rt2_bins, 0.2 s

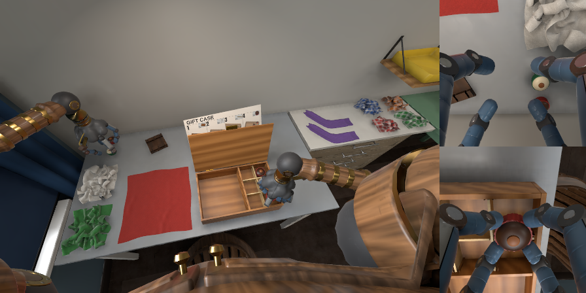R 319 -303 119, -4 -3 -100, -70 71 0, 44, tips 0 -31 178, 32 0 178, 0 33 178, -32 0 178. L 695 449 188, 0 1 -100, -69 72 1, 70, tips 0 45 179, 44 0 179, 0 -45 178, -45 0 179. Base. Camera 105 -13 910, 55 -11 -83, -19 -98 0

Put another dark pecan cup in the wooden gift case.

0 128 128 126 128 128 128 217 128 128 128 128 128 128 128 128 128 127 128 129 128 128 128 128 128 128 163 128 128 128 128 128 128 128 128 128 128 128 128 128 128 128
